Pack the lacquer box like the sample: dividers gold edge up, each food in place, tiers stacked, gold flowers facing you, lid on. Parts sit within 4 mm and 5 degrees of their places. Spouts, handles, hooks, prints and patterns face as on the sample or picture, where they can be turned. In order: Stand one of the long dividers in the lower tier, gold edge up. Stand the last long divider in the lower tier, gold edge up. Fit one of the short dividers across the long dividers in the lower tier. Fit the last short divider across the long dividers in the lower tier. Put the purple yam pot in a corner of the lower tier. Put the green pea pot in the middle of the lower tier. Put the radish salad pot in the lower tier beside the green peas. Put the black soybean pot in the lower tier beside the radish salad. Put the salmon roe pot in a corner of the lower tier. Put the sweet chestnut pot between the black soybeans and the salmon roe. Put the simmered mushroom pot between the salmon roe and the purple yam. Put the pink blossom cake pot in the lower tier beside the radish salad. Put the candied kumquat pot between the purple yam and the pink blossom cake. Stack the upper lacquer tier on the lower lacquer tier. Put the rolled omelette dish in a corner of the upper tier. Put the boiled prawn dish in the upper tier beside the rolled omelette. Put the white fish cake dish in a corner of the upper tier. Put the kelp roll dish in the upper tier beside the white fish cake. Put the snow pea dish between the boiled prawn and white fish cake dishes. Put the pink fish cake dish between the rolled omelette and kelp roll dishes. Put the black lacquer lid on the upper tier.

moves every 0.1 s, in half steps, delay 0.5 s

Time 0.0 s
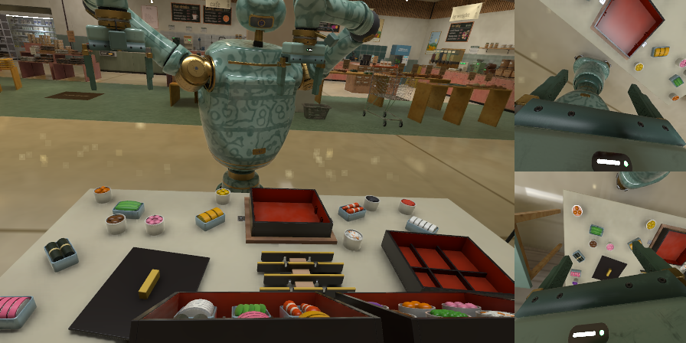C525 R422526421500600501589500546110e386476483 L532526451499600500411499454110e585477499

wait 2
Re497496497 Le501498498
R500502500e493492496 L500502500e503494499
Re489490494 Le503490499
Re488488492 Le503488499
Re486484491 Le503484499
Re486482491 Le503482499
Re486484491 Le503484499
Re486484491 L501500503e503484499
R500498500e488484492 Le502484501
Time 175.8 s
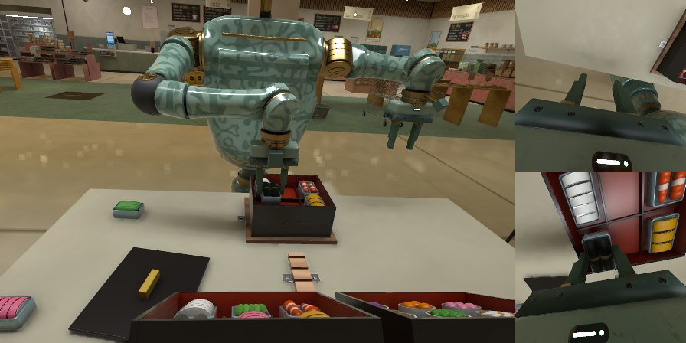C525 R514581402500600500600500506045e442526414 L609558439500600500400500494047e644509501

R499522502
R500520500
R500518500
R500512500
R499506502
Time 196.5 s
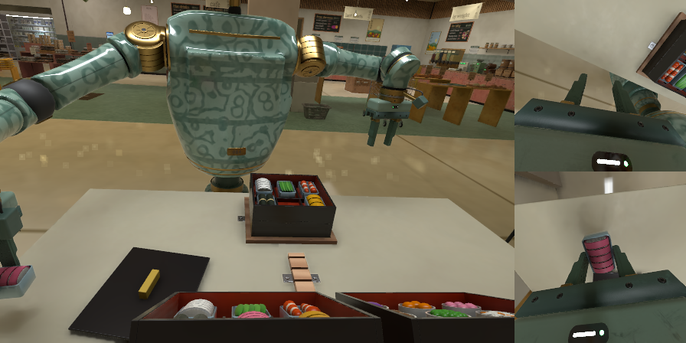C525 R406585333500600499478501598045e380532401 L595558444500600500404500474047e617509512

R602496561500468500500
R602496561501468498500
R601496559503468499500
R601494559503468499500
R601494559500468500500e561516474
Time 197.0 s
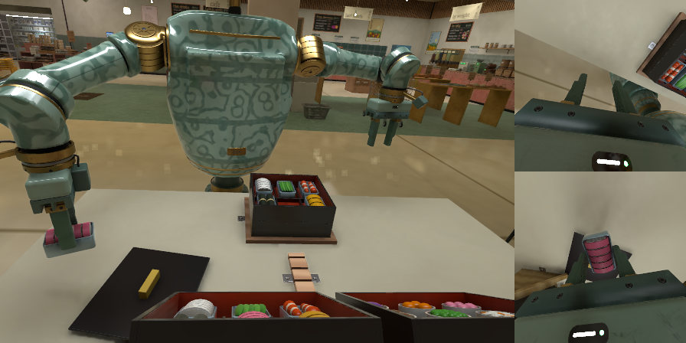C525 R432575348499600500448500585045e381529399 L595558444500600500404500474047e617509512

R601494559500468500500
R601496559501468498500
R599496558501470498500
R599494558500470500500
R599494558500468500500e589506485
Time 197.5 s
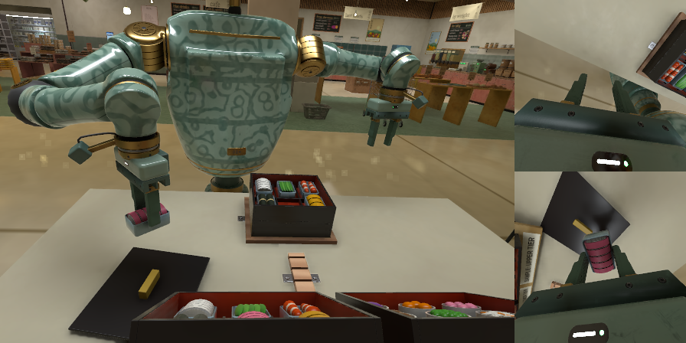C525 R456574362500600500427500569045e390531394 L595558444500600500404500474047e617509512

R601494559501468498500e594508491
R599494558501470498500e595506498
R599494558500468500500e600502504
R599494558500468500500e600502510
R599498558501470498500e599506518
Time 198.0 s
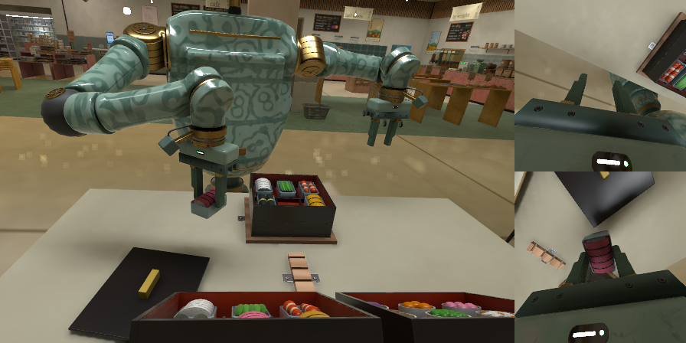C525 R483573377499600499411500545045e410532387 L595557444500600500404500474047e617510512

R595502557501470498500e596508528
R586514552501472498500e587516537
R574524544501474498500e572526543
R546536528501482498500
R519540513501490498500
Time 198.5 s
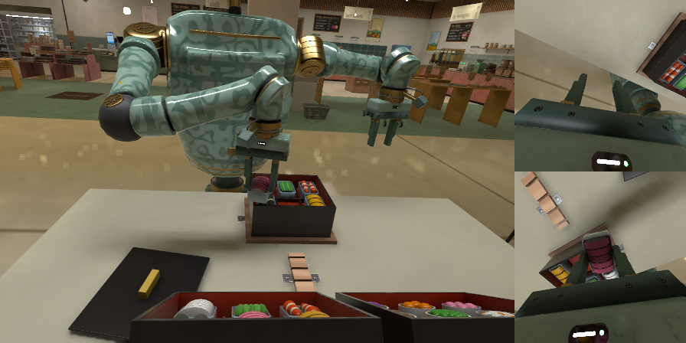C525 R509572392499600500401499517045e437533387 L595558444500600500404500474047e617509512

R503526503
R500508500
R499500497498500499500
hold
R498500499
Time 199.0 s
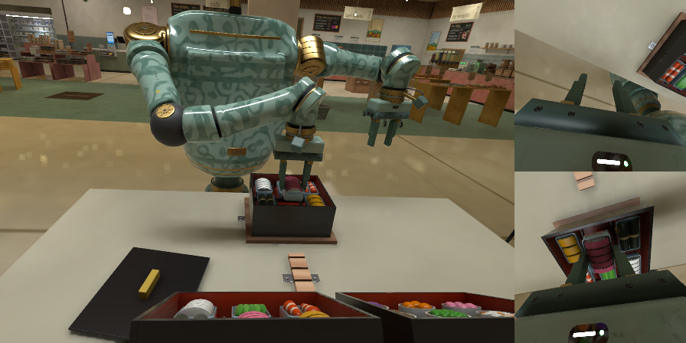C525 R528578403499600500400499495045e457538396 L595558444500600500404500474047e617509512

R499502497
R498506493
R498514493
R499522497
R499524502
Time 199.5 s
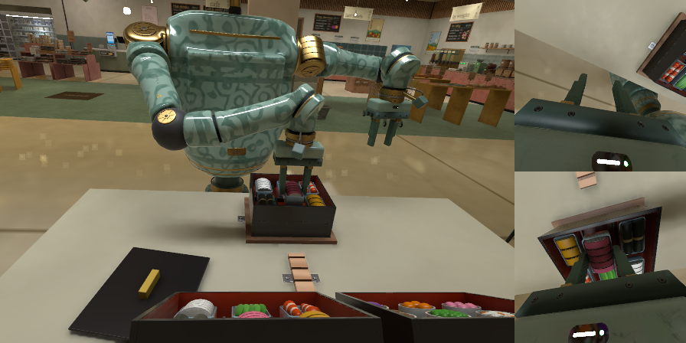C525 R528580403500600500400500494045e457541398 L595558444500600500404500474047e617510512

R499522502
R500520500
R498518499
R500512500
R500506500
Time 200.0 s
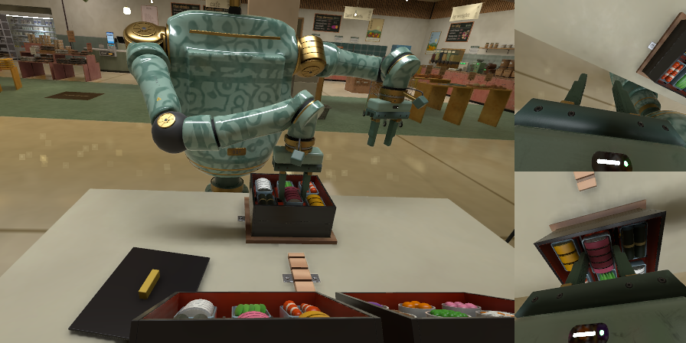C525 R528584402500600500400500494045e457544399 L595558444500600500404500474047e617510512

R499502502
hold
hold
hold
R500502500500500500508
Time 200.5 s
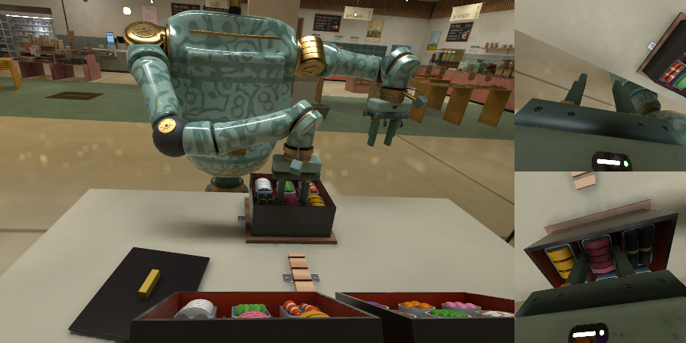C525 R528589402500600500400500494045e456546401 L595558444500600500404500474047e617510512

hold
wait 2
R497486501
R497466501
R496450499e502474482
R490446492e497470478
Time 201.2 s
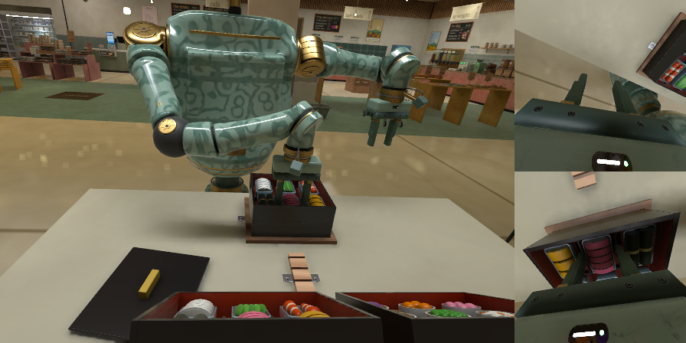C525 R528589402500600500400500494053e457546401 L595558444500600500404500474047e617510512

R473456480500502500500e478474472
R449474462500504500500e453484470
R429492447500504500477e432496471
R420502438500506500500e422504476
R416510436502506501500e419510484
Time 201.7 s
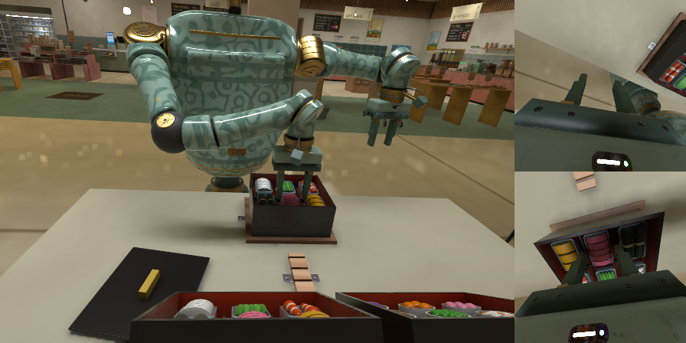C525 R528582402500600500400500494053e457543399 L595558444500600500404500474047e617510512

R414512436501506503500e421512491
R416514436499506502500
R416514436500506500500
R415514438500506500500
R414514436497506501500
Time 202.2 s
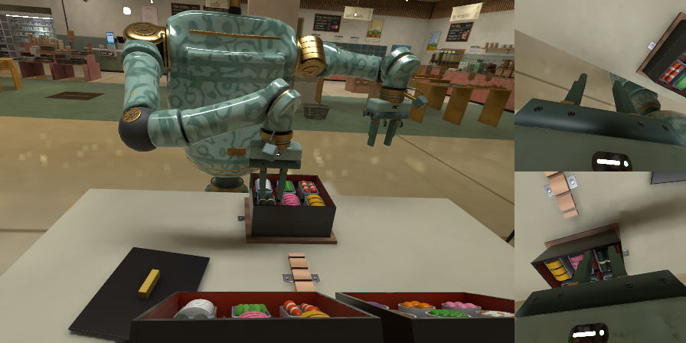C525 R512577389501600500400501498030e443540392 L595558444500600500404500474047e617510512

R416514436499506502500e441510512
R416512436500506500500e449510515
R416516436500506500500e451508515
R418518437497506501500e457506515
R419522439497506501500e465508516
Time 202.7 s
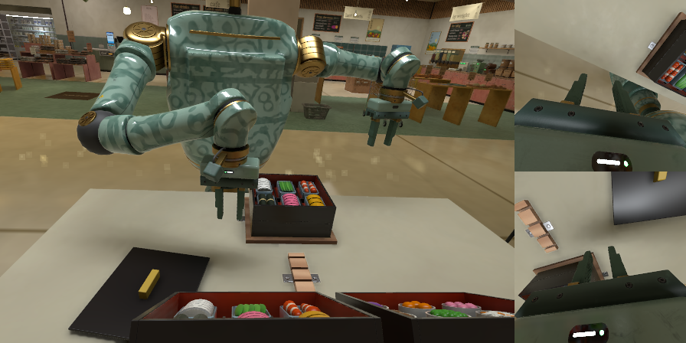C525 R489581372500600500400500503030e422543391 L595558444500600500404500474047e617510512

R425530446
R442538458500504500500
R466540474500504500500
R485530489
hold
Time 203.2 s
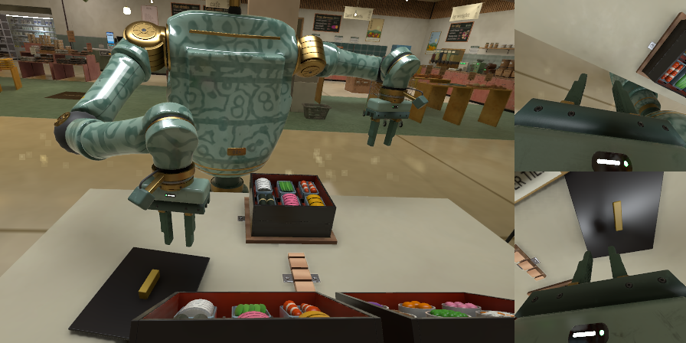C525 R467586355500600500400500509030e408545395 L595557444500600500404500474047e617510512

R500502500
hold
hold
hold
R501512503
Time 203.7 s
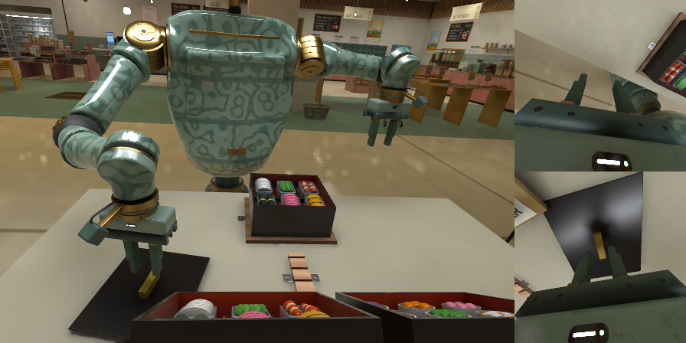C525 R456594347500600501401500511030e405548398 L595558444500600500404500474047e617509512

R503528503500502500500
R502542501
R500546500498500499492
R500534500
R500514500
R500504500
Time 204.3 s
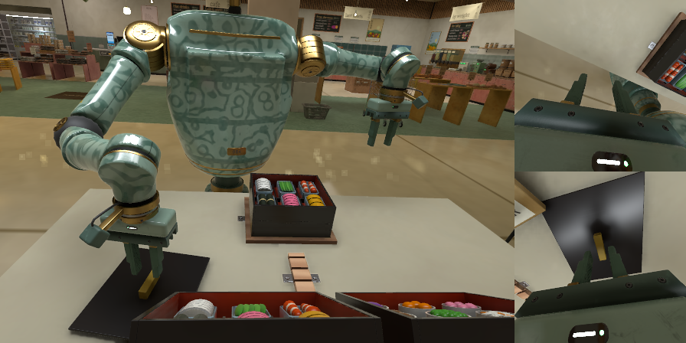C525 R456596348500600500401500511030e405549398 L595558444500600500404500474047e617509512

hold
hold
R499498502500500500478
hold
hold
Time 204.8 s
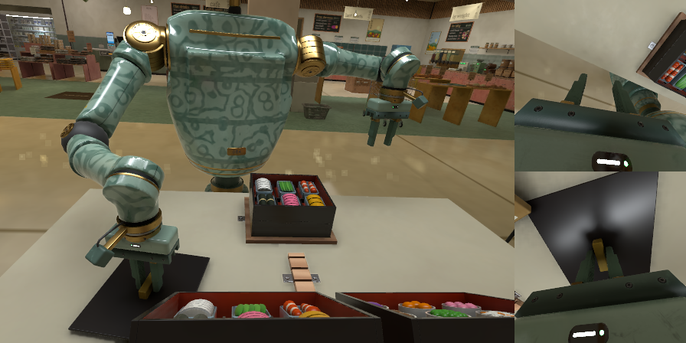C525 R456604347500600500401500512022e407552401 L595557444500600500404500474047e617509512

hold
hold
hold
R500496519500506500500
R498490537500514500500
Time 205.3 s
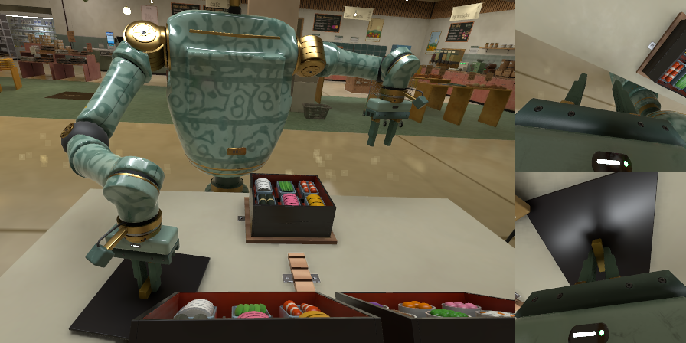C525 R456604348500600500401500512014e406552401 L595558444500600500404500474047e617509512

R498482552500518500500
R496472558500522500500
R497442547502528501500
R501414536502532501500
R511398531503534499500
R525402538503534499500
R548418547502536501500e511448460
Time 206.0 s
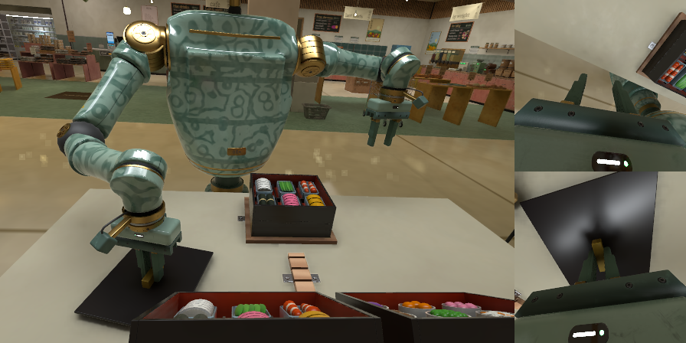C525 R456603354500600499402500520015e402553403 L595558444500600500404500474047e617509512

R567436558500536500500e533458458
R583458561500536500500e551468460
R589476563503536499500
R592488564503536499500
R593492562500536500500
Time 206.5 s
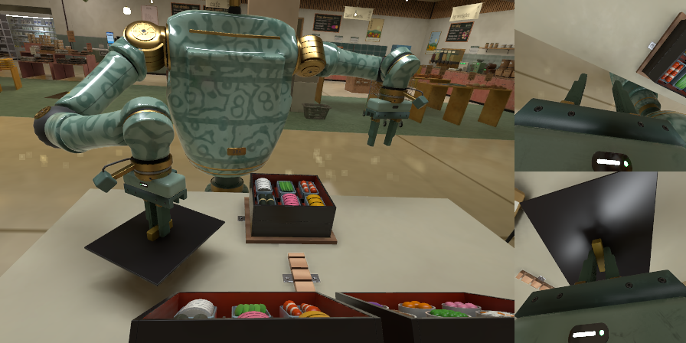C525 R458583365500600500412500547015e395543398 L595558444500600500404500474047e617509512

R595494563500536500500e589488481
R593494562501536498500e592492488
R593494562501536498500e592488495
R592494560501536498500e595484500
R593494562501536498500e597484507
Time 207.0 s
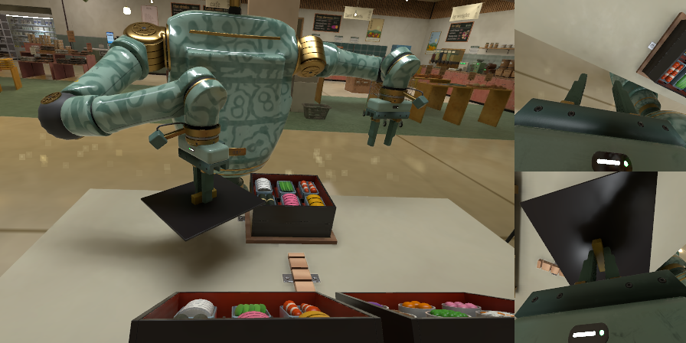C525 R479573381500600500432500574015e409534388 L595558444500600500404500474047e617510512

R593496562501536498500e599484514
R590500559501534498500e594488523
R583506555501532498500e585496528
R560516541501526498500
R537520527501518498500
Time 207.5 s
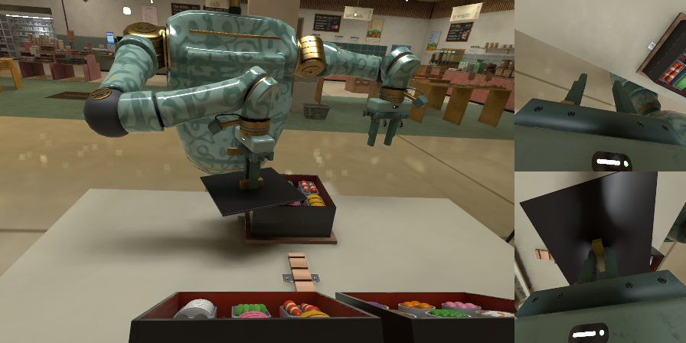C525 R506573399500600499464500593015e439530386 L595558444500600500404500474047e617510512

R517514512
hold
R500498500500500500500
hold
hold
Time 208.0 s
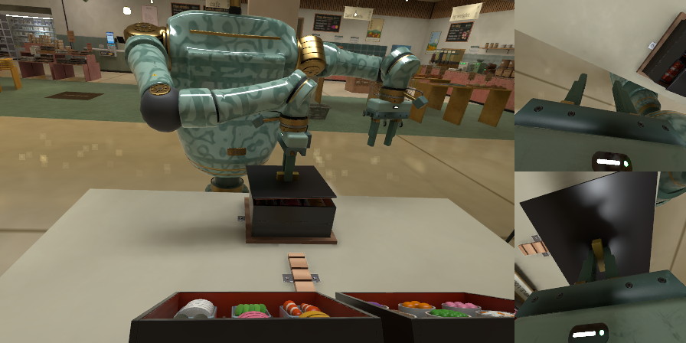C525 R526575411500600499490501599015e456529391 L595558444500600500404500474047e617510512

R496500501
R493506502
R493514502
R497518501
R500514500
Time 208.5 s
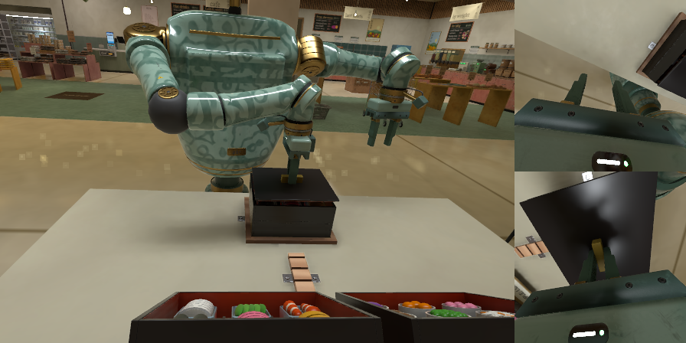C525 R528577413500600499493501600015e459530392 L595558444500600500404500474047e617510512

R500506500
R500502500
R500500500501500498500
hold
hold
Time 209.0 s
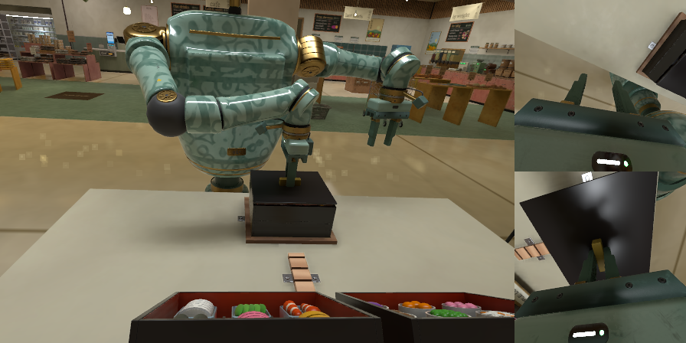C525 R527580413500600499493501600015e458532393 L595558444500600500404500474047e617510512

R500502500501500498512
hold
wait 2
R499486502
R497464501
R496436501
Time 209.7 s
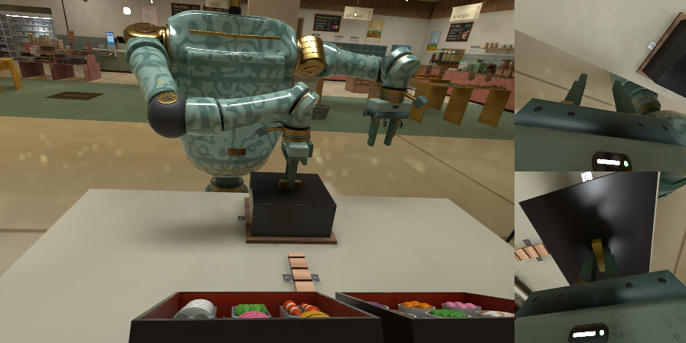C525 R527581413500600499493501600019e458532393 L595558444500600500404500474047e617510512

R492414499e503436480
R478408495e491430476
R459418491e471434472
R438442484501500503540e451454471
R423470479501500503540
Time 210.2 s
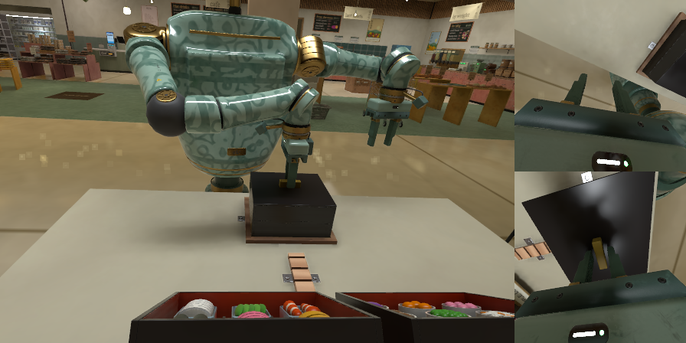C525 R527577413501600500493500600027e458530392 L595558444500600500404500474047e617510512

R422490481500500500540
R435498485500500500511
R459500491
R482500496
R494500498
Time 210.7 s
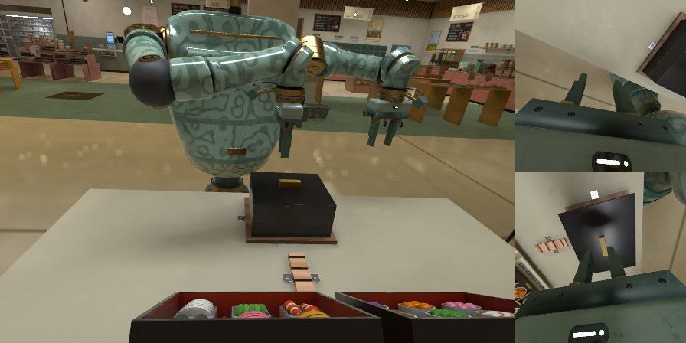C525 R519557411500600500494500600028e452514385 L595558444500600500404500474047e617509512

hold
hold
hold
hold
hold
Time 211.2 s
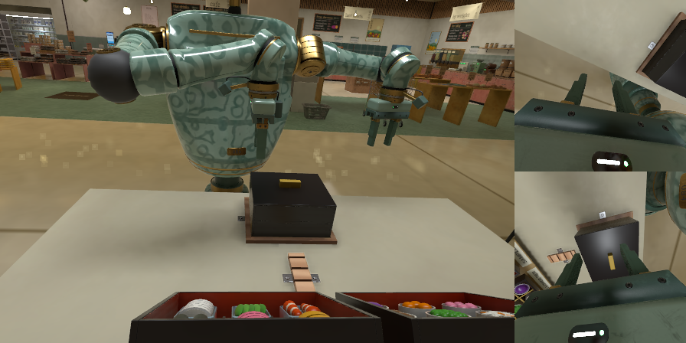C525 R505556407500600500494500600070e438513381 L595558444500600500404500474047e617509512

hold
hold
hold
hold
hold
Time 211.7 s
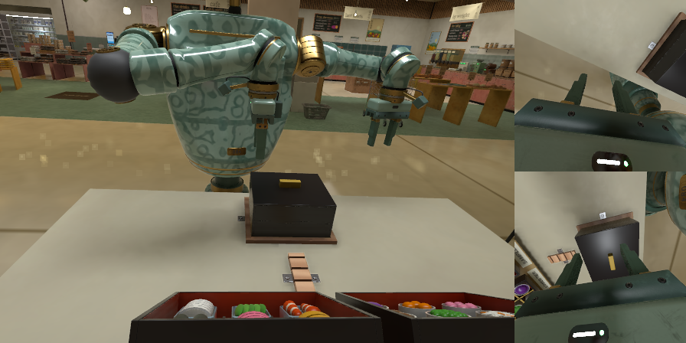C525 R505556407500600500494500600070e438513381 L595558444500600500404500474047e617509512

hold
hold
hold
hold
hold
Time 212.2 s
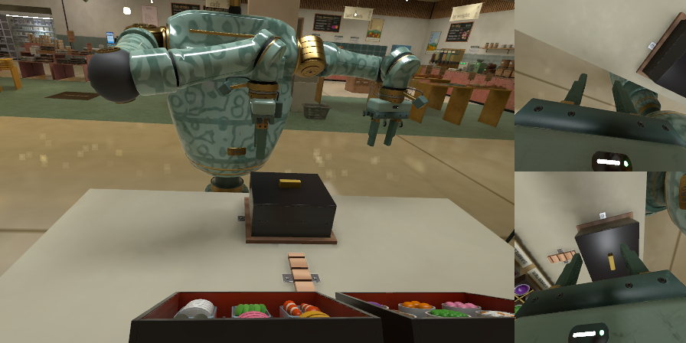C525 R505556407500600500494500600070e438513381 L595558444500600500404500474047e617509512

done
